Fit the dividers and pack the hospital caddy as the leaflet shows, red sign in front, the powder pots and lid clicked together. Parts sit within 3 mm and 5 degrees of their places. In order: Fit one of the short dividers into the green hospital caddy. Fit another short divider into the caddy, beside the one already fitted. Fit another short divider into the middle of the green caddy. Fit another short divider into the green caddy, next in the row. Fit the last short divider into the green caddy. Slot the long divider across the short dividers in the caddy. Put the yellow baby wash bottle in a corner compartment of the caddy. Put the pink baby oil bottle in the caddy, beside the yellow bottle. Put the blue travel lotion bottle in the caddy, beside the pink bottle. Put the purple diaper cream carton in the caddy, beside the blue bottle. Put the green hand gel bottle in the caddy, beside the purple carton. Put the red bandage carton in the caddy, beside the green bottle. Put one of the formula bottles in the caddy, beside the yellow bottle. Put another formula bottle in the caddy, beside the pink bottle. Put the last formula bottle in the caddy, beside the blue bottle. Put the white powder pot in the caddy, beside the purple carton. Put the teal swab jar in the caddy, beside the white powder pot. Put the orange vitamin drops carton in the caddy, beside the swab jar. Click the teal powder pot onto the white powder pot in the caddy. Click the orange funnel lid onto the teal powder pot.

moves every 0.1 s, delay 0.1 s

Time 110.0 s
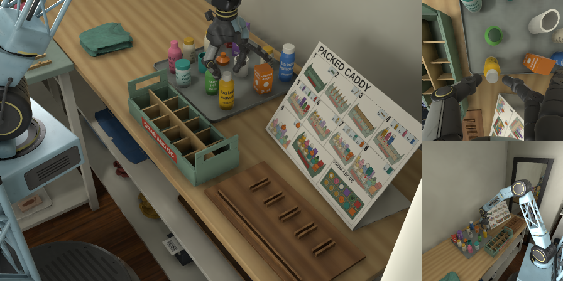C542 R513710562502600502586497551041t500466676i530624658m500530678r470624657e447565500

R500510499t500505500m500495500
R500506499t500505500m500495500
Rm500495500
Rt500504500m500495500
Rt500504500m500495500
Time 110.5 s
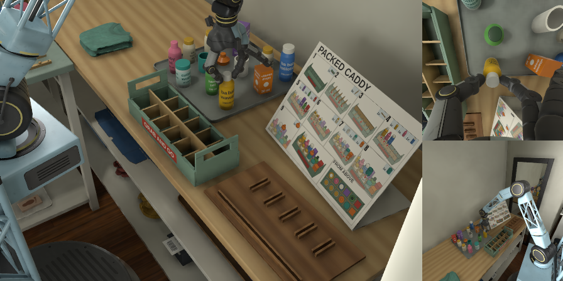C542 R513713562502600502586497551027t500472676i530624658m500523678r470624657e449567501

Rt500504500m500499500
R499498500t500502499m500496498
R498493500t500511496i500498502m500481492r500495504
R494486500t500519492i500494505m500468485r500493506
R485478500t500523490i500491508m500464482r500492506
R474470500500499500500i500491507r500492506
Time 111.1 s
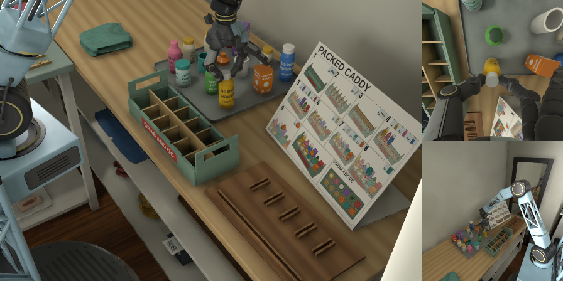C542 R512711562502600502586497551021t500475675i530622660m500520677r470621660e447566500

R464462500t500523490i500492506r500492506
R456460500500498500500t500523491i500494505r500492505
R448466499500498500500r500492505
R443476500500498500500i500499500r500492505
R439488499499498501500i500498501m500465483r500492505
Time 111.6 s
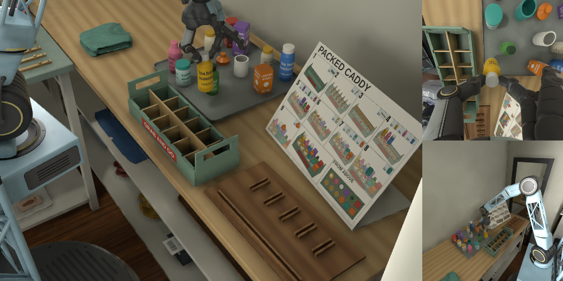C542 R494694562503600502585496553020t500476675i530609670m500520677r470609669e427555494

R441497500499498501500i500495503r500492505
R449504499500498501500i500494504r500491504
R461507500500498501500
R478508499
R491508500i500500499r500498501
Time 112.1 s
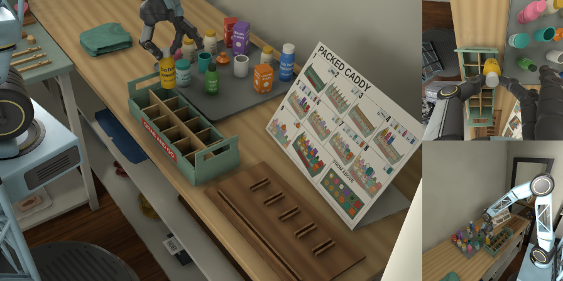C542 R467693562504600502583496555020t500476675i530603673m500520677r470596675e410549490

R498505500
Ri500500499
Ri500496502
R500500500i500494503
hold
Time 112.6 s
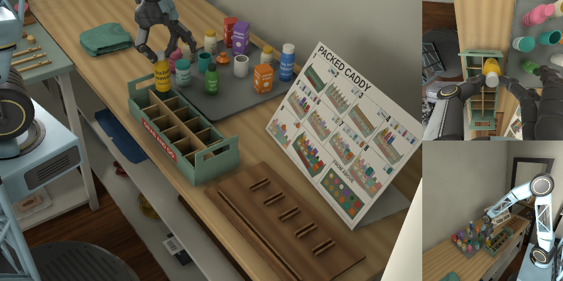C542 R465695562503600502583497556020t500476675i530601673m500520677r470594676e411549491

hold
Ri500497501
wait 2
R500502499501500500500
R501506498502500501500
R501514497
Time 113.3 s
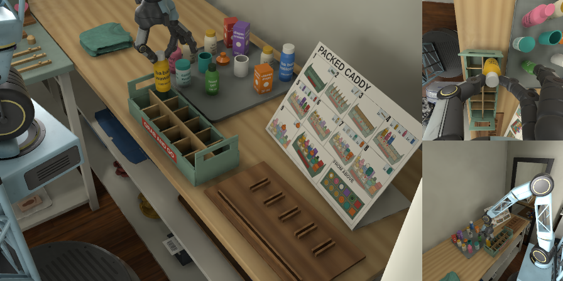C542 R465695562503600502583496556020t500476675i530594676m500520677r470594676e411549491

R501521498501500501500
R500526499e521507507
R500526500e521507508
R500523499
R500517500
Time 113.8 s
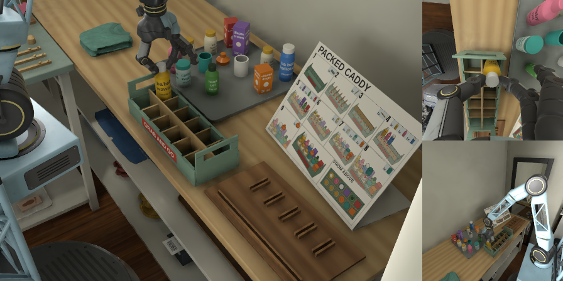C542 R465706562501600504583497556020t500476675i530594676m500520677r470594676e419552494

R499512500
R500508500
R500505500
R500502500t500519492m500470486
Rt500508497m500487495
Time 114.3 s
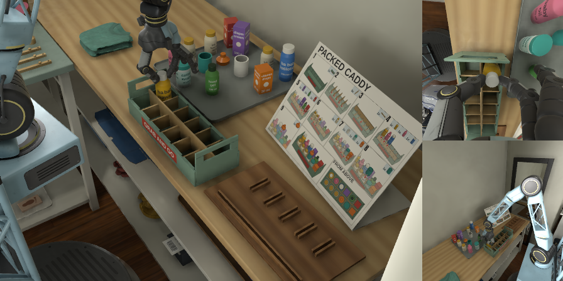C542 R465712562502600504583497556020t500476675i530594676m500520677r470594676e423554497

Rt500499500m500500501
R500500500m500501500
hold
Rt500499500m500500499
Rt500498500m500501500
Rt500495500i500507497m500506500r500507497
Rt500494500i500518490m500507500r500516491
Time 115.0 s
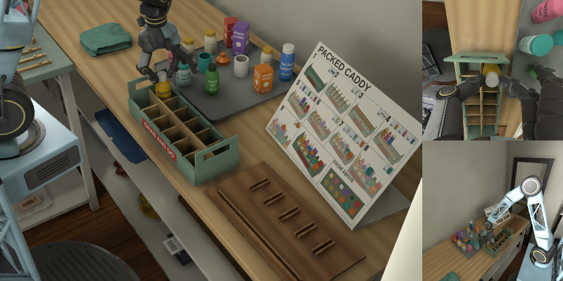C542 R465713562502600504583496556026t500473675i530594676m500522678r470594676e423554497

Ri500520489r500517491
Rt500499500i500518488m500502500r500516490
Ri500514489r500514491
Ri500510492r500512491
Rr500509493
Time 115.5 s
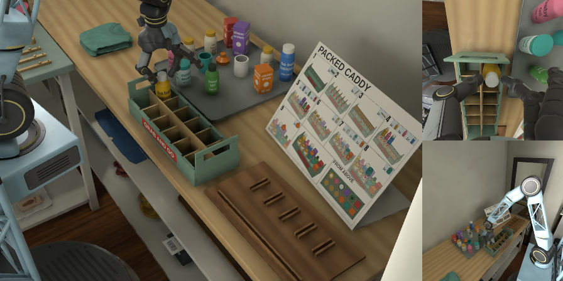C542 R465713562502600504583496556037t500468675i530617663m500529678r470616664e423554497

Ri500503497
Ri500501499r500502498
hold
hold
R500494500r500503498
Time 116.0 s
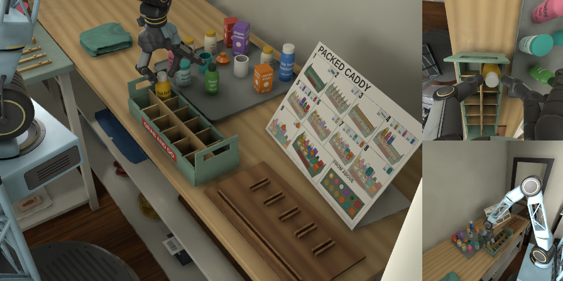C542 R465713562502600504583496556036t500469675i530625657m500528678r470622659e423554497

R500488501
R501479507r500502498
R502476516500502500500t500498500m500502500
R504479534500505500500
R505487550499507500500
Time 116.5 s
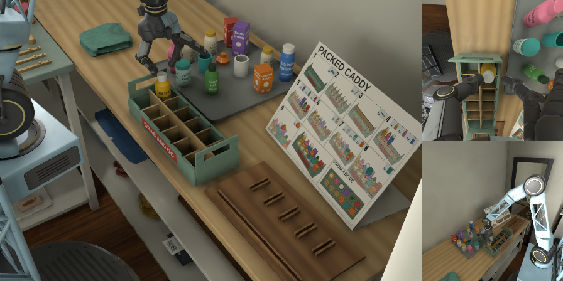C542 R466704566502600504584496554037t500468675i530625657m500529678r470625657e420552495

R507495561499508500500
R507499565499508500500
R506500564500509499500
R506501562500508499500
R505503553500507499500
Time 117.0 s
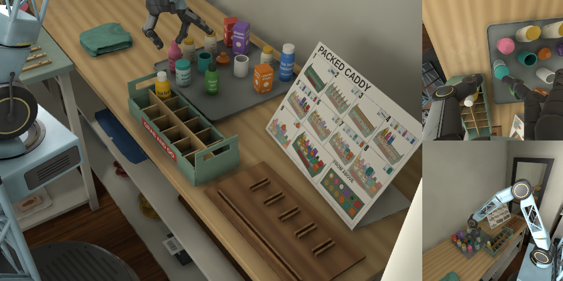C542 R469702596503600502591497541040t500467675i530625657m500530678r470625657e427559511

R505506542500506499500
R503508526
R501509512
R500506503501500500500
hold
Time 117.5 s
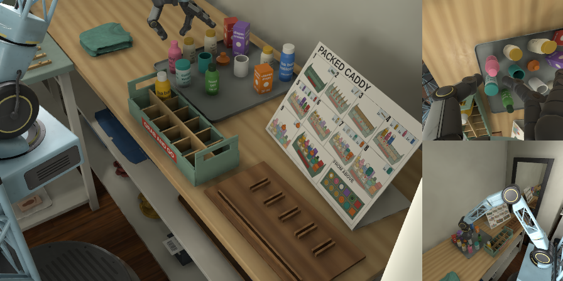C542 R471705612503600501594497535040t500467675i530625657m500530678r470625657e431567525

R501500500
R500500500
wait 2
R500505500
R501511501t500501500m500499500
R501517501t500504500m500496500e509507506
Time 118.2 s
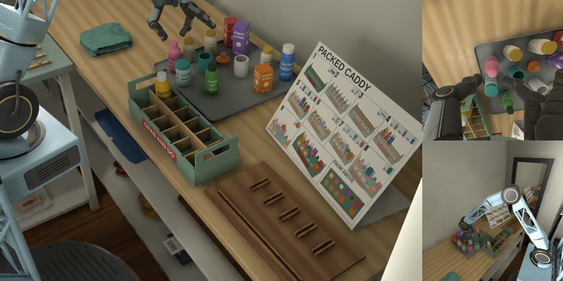C542 R471706612503600501594497535040t500467675i530625657m500530678r470625657e432567526

R501518501
R500517500m500496500
R499513500t500504500m500496500
R499508500m500496500
Rt500504500m500496500
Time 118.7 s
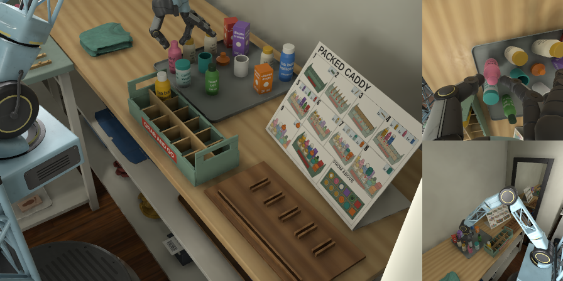C542 R471715612503600501594497535031t500471675i530625657m500526678r470625657e435571529

Rt500504500m500496500
Rm500496501
Rt500503501m500496501
Rt500503501m500495500
R500497500t500501500m500500499
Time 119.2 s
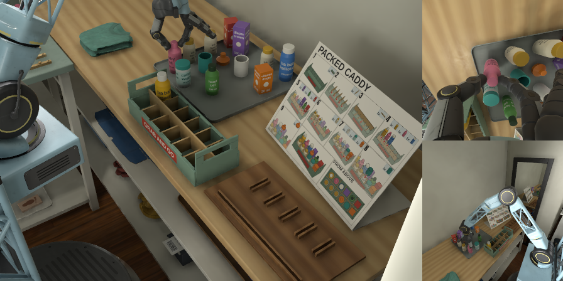C542 R471715612503600501594497535022t500476675i530625657m500521679r470625657e435571529

R500492499t500507497i500497503m500486494r500497502
R500481497t500516493i500493506m500472487r500493506
R500468493t500523489i500493506m500463481r500493506
R501454490500499500500t500523490i500492506m500465482r500492506
R501443486500498500500i500492506r500492506
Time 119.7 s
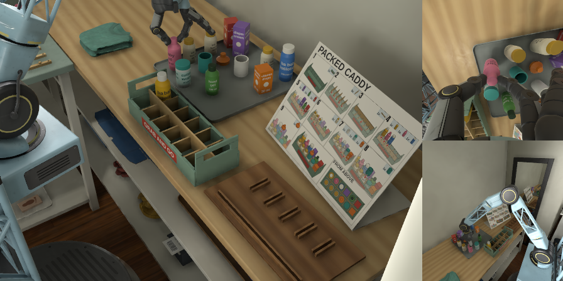C542 R471708611503600501594496535017t500478675i530619662m500518677r470619661e433568525

R501437482500498500500i500492506r500492506
R501436477500498500500i500492505r500492505
R502446466499496500500i500492505r500492505
R502464451499494501500i500492505r500492505
R503481438499494501500i500492505r500492505
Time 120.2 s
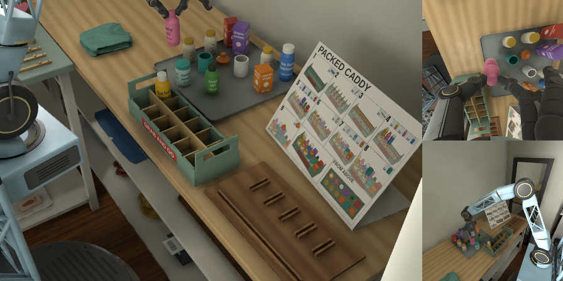C542 R471679601504600502592495539016t500478675i530608670m500518677r470607670e421556508

R504492432499493500500i500493504r500492504
R503499430499493500500
R502503430499493500500
R503513436499493500500i500498501r500497501
R502530448499494500500
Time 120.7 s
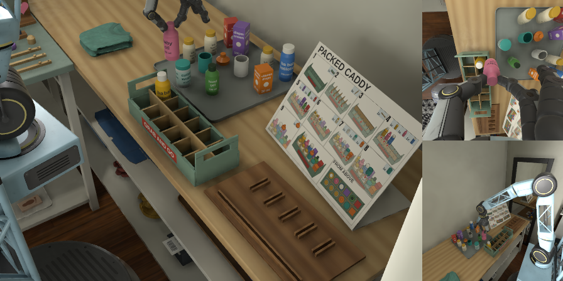C542 R472675568504600503587496550016t500478675i530599675m500518677r470597675e405547489

R502544463499496501500
R501546477499498501500
R500536488499499500500
R499524494
R500513498
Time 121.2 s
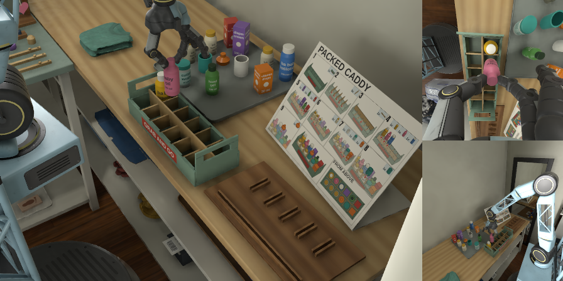C542 R473693551503600502583497556016t500478675i530598675m500518677r470595676e409548488

R500505499
R500501500
hold
hold
hold
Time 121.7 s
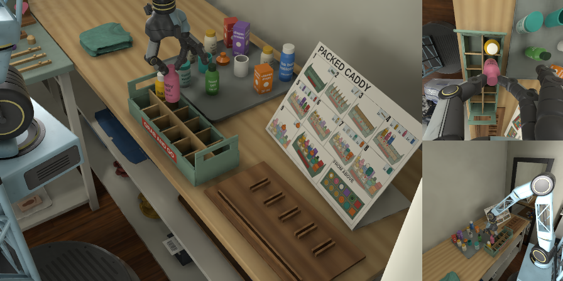C542 R473697550503600502583496556016t500478675i530598675m500518677r470595676e411548489

R501505499501499499500
R501512499502499499500
R501523498e516505503
R500529499
R500530500
R499524501
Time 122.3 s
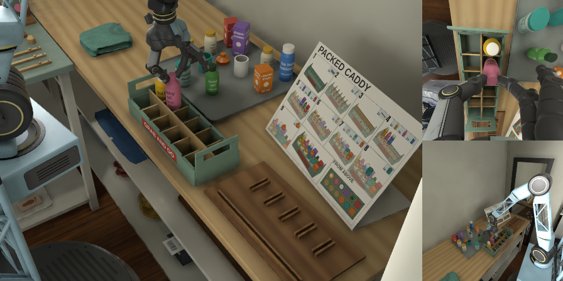C542 R473705549504600504582495556016t500478675i530598675m500518677r470595676e416550490

R499517500
R499511499
R500506499
R500502500t500518493i500499500m500474489
R500500500t500506498m500491497
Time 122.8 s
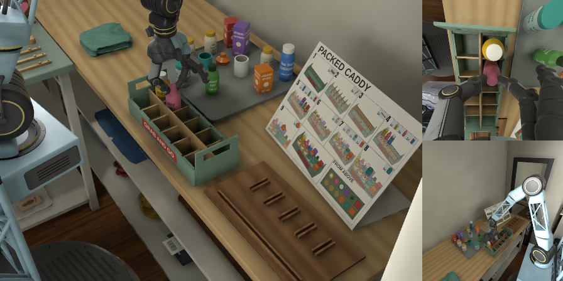C542 R473714550504600504582495556016t500478675i530598675m500518677r470595676e423553494

R500500500t500499500i500501500m500500501
Ri500501500m500500499
Rt500499500m500500499
Rt500499500m500500499
Rt500497500m500502500
Rt500494500i500509495m500506500r500510495
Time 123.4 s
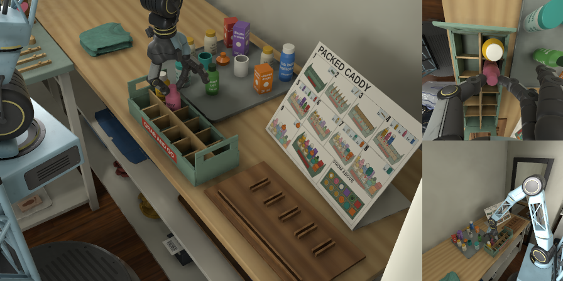C542 R473714550504600504582495556021t500475675i530598675m500520678r470595676e423553494

Rt500493500i500515491m500507500r500519489
Rt500496500i500519487m500505500r500520488
Rt500499500i500517488r500518488
Rt500501500i500512491r500511492
Ri500508494r500508493
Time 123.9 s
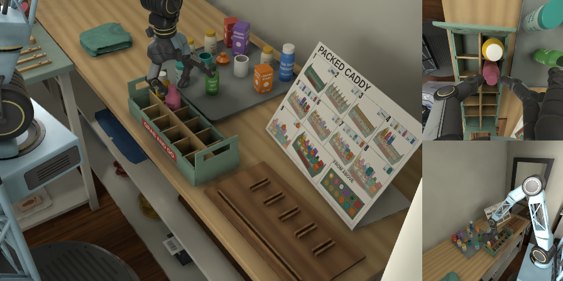C542 R473714550504600504582495556034t500470675i530619662m500527678r470618662e423553494

Rr500505496
Ri500502498
hold
hold
R500495500
R501488501
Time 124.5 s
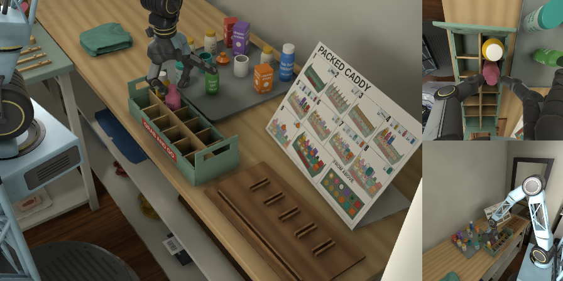C542 R473714550504600504582495556033t500470675i530624657m500527678r470625657e423553494

R507479504
R515473508t500498500m500503500
R529472516500501500500t500494500m500507500
R541474524t500491500m500510500
R551483531t500491500
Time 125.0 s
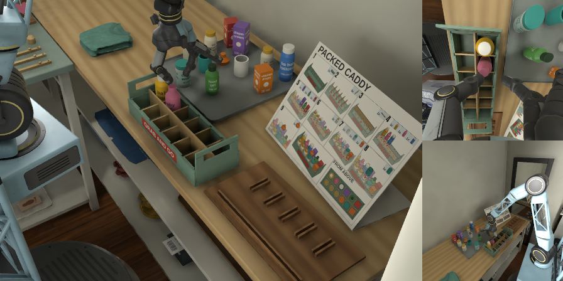C542 R479704553504600504583494556037t500469675i530625657m500529678r470625657e419551492

R556493533499501501500m500505500
R558499534
R558500534500502500500
R557500534e541527520
R557500533500501499500e541529520
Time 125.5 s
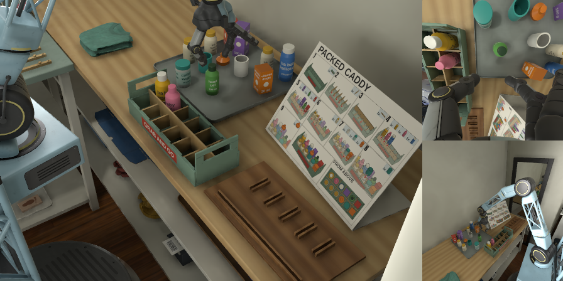C542 R506699569502600503584497554053t500460675i530625657m500537678r470625657e438561501

R558501533500501499500
R558500534500502499500
R557500535
R557500534500501499500
R554501533500501499500
